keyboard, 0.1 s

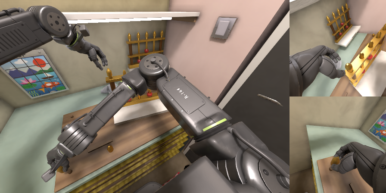R -295 420 88, -12 94 -32, -94 -1 33, 17, tips 13 25 104, 20 55 105, 5 54 105, -8 34 52, -17 33 47. L -192 191 425, 31 95 -3, -5 -2 -100, 32, tips 13 -17 105, 19 -61 105, 5 -61 105, -8 -34 55, -18 -33 50. Base. Camera 489, 0 67 74, 100 0 0

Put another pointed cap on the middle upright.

R> d14 r13 w15 e1 x15 ring 0 0 -1 little -1 0 -2 L> x1
